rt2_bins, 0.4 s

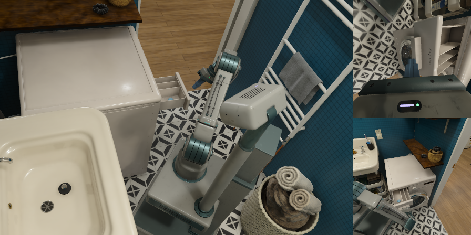R 244 -485 773, 42 44 -80, 56 56 61, 0. Camera 19 724 2016, 14 -60 -79, -89 -43 17

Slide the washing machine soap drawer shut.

0 142 142 102 141 113 127 255
